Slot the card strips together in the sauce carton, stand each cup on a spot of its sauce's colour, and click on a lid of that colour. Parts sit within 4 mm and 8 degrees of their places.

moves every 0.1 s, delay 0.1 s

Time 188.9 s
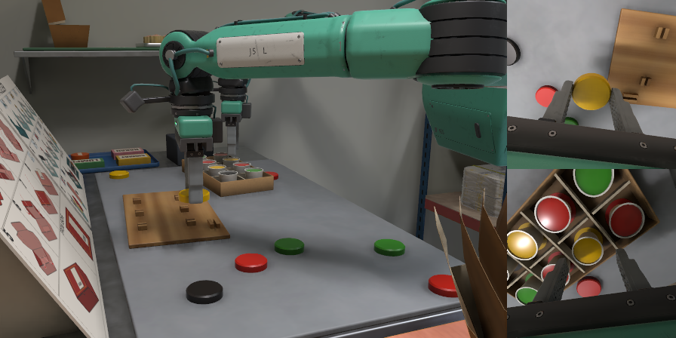C514 R490566565499600500506500600062e535489643 L477560446500600500478500598048e560499404

R545503488e502498502 L506500554e483500524
R534508491e499502500 L506502551e483501525
R522510495e498503498 L505504545e485503523
L504505536e487505520
R503501499 L503505522e491505514
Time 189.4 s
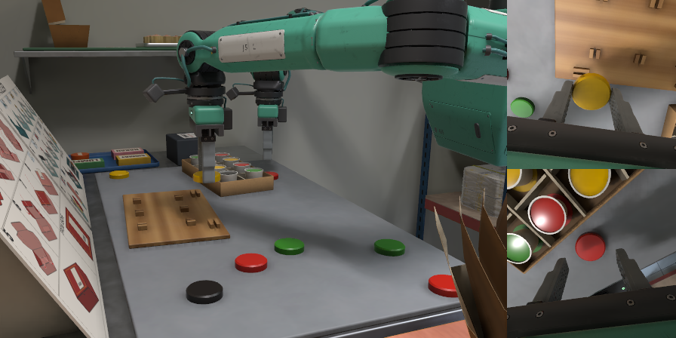C514 R510568560500600500506500600062e537488645 L479560473500600499478500598048e553498415

L502502509e496501507
L501500501e498502503
Le499500502
hold
hold
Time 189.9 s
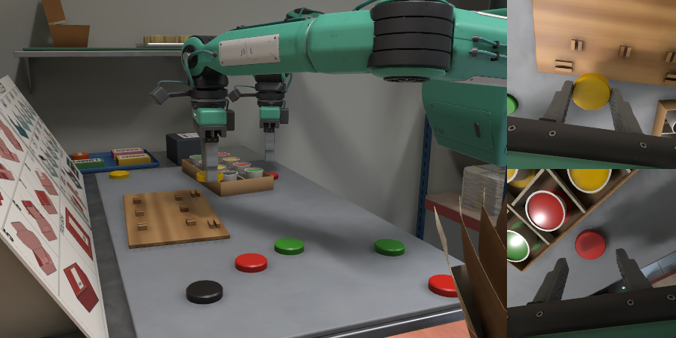C514 R510569559500600500506500600062e537488645 L480561479500600500478500598048e551498418

hold
R500510499
R499520499
R500524499
R500521499
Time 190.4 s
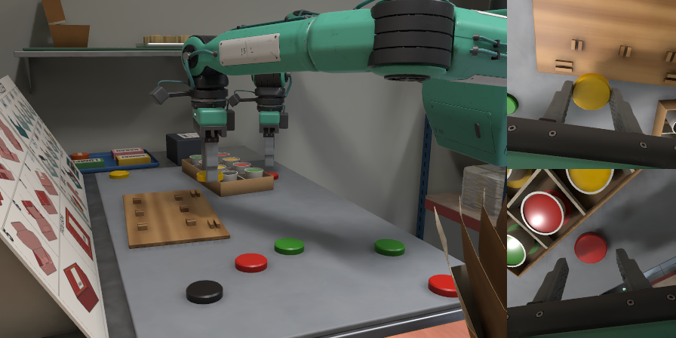C514 R510574559500600500506500600062e535491644 L480561479500600500478500598048e551498418

R501516499
R501510500
hold
R501500500
R501499499
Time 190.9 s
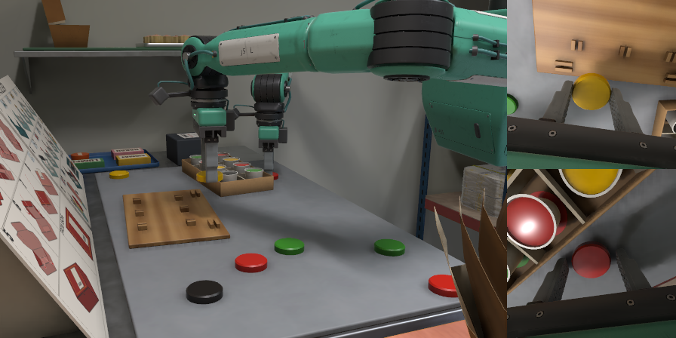C514 R509580559500600500506500600062e534494643 L480561479500600500478500598048e551498418

R501499499500500500476
hold
hold
hold
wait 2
R501492500 L500499513
